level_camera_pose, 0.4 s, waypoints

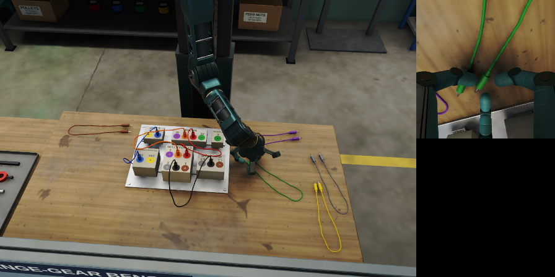R 149 1020 707, 0 100 0, -83 0 -56, 30, tips 0 -23 137, 20 12 136, -20 11 137. Base. Camera 1866, 0 77 63, 100 0 0
R537755427500600500417500444030t500500500i500500500m500500500 B500500500

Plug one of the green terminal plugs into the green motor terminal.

R537757427500600500417500444030
